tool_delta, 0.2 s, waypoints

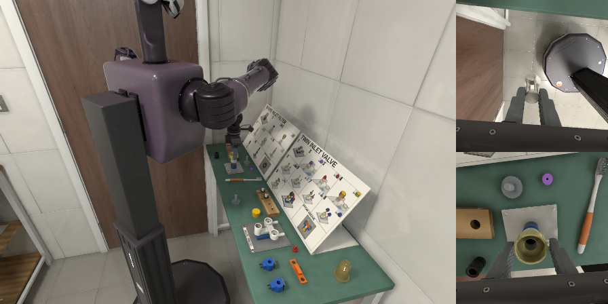R 31 612 1066, 0 100 0, 20 0 -98, 49. L -228 525 1067, 0 100 0, 23 0 -97, 19. Base. Camera 701, 0 49 87, 100 0 0

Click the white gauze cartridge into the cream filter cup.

R500500500500500500464 L500500500500500500482 B500500500
